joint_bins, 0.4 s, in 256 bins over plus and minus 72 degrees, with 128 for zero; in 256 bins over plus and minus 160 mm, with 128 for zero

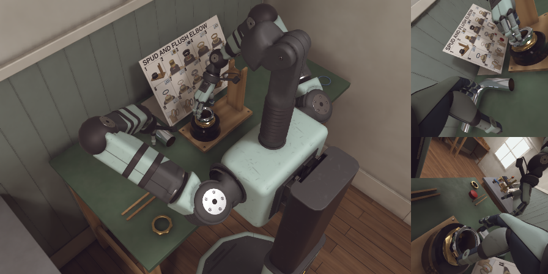R joints 126 13 -8 98 -41 -33 -88, 459 -176 920, -1 0 -100, -8 100 0, 71, tips 16 0 106, 21 90 104, 5 78 106, -8 33 54. L joints 122 23 44 115 26 14 -41, 493 53 947, 0 0 -100, -82 58 0, 76, tips 13 5 105, 18 -84 105, 3 -84 105, -10 -84 102. Torso joints 755. Base. Camera -239 533 2013, 43 -44 -79, -72 -70 0

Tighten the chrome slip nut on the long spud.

127 128 128 126 127 125 127 255 127 128 128 127 126 129 128 127 127 128 128 128 128 128 128 128 128 128 128 241 128 128 128 128 128 128 128 128 128 128 128 128 128 128 128 128
